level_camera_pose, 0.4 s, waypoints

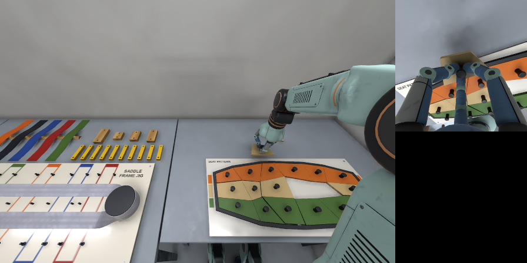R 298 489 371, 0 100 2, 63 1 -77, 9, tips 0 -12 146, 10 6 146, -11 6 146. Base. Head 0 46. Camera 562, 0 72 70, 100 0 0
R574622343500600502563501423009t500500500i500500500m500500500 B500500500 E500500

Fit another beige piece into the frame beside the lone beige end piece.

R607622318501600501565500424000t500510495i486492492m512493492
